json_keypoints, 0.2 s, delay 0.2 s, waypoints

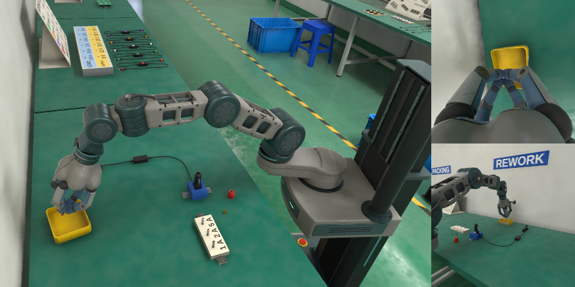R 820 167 871, 40 9 -91, -81 50 -30, 2, tips 0 -9 157, 10 0 158, 0 11 157, -10 0 158. Base. Camera 565 812 1543, -14 -80 -58, -99 11 9
{"arm": {"points": [772.3, 156.5, 980.8, 828.9, 161.9, 874.6, 811.3, 172.7, 868.0], "thumb": [0.0, -9.4, 157.4], "index": [10.0, 0.0, 157.8], "middle": [0.0, 11.2, 157.5], "ring": [-10.4, 0.0, 157.6]}, "base": [0.0, 0.0, 0.000]}

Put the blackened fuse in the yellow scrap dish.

{"arm": {"points": [772.6, 156.0, 959.0, 828.6, 161.7, 852.6, 811.9, 172.0, 846.3], "thumb": [-0.5, -4.0, 154.7], "index": [-1.9, 0.0, 151.8], "middle": [-2.0, 2.9, 153.2], "ring": [-1.5, 0.0, 152.6]}, "base": [0.5, 0.0, 0.000]}
